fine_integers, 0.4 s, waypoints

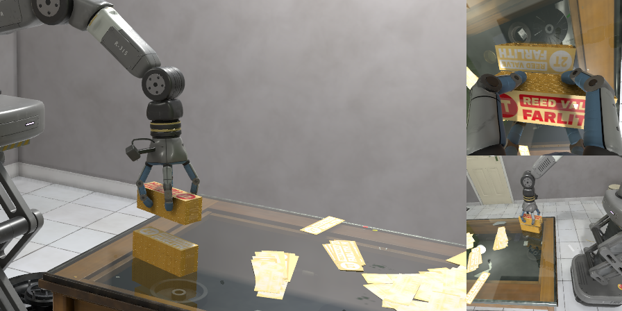R 549 1 114, 12 -4 -99, -47 88 -10, 61, tips 0 -39 123, 38 0 123, 0 36 123, -35 0 123. Camera 1223 -1218 554, -40 89 -24, 91 42 6
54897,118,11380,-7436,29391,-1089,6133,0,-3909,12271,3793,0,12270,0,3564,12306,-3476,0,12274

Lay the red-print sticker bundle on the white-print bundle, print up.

56309,-3691,9222,-7185,29472,-1108,4638,0,-2025,11720,693,400,11170,-200,464,11106,-376,400,11074
